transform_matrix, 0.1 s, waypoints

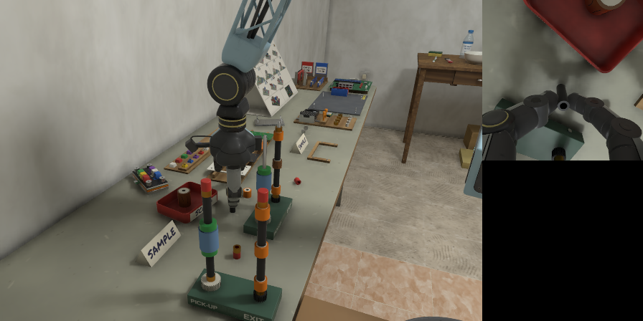R 622 232 49, 4 -4 -100, 64 -77 6, 8, tips 0 -16 175, 30 119 162, 0 15 178, -30 119 162. Camera 180 830 499, 51 -74 -43, -82 -57 0
matrix: 0.767 0.640 0.042 0.622 0.641 -0.766 -0.041 0.232 0.006 0.058 -0.998 0.049; gripper: 0.008; thumb: 0.000 -0.016 0.175; index: 0.030 0.119 0.162; middle: 0.000 0.015 0.178; ring: -0.030 0.119 0.162

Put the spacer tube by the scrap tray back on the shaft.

matrix: 0.767 0.640 0.042 0.622 0.641 -0.766 -0.041 0.232 0.006 0.058 -0.998 0.055; gripper: 0.000; thumb: 0.000 -0.008 0.172; index: 0.030 0.111 0.168; middle: 0.000 0.001 0.172; ring: -0.030 0.111 0.168
